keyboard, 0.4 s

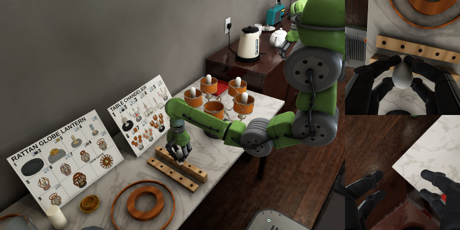R 610 577 1276, 0 100 -1, -100 0 -9, 60, tips 19 -38 147, 18 38 147, -18 38 146, -18 -38 147. L -28 760 747, 0 100 0, -86 -1 50, 3, tips 19 9 146, 18 -10 146, -18 -6 146, -18 7 145. Base. Camera 923, -5 58 81, 100 8 0

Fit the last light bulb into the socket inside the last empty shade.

L> d28 r86 w36 q27 x3 index 0 1 -1 middle 0 1 -1 ring 0 -1 -1
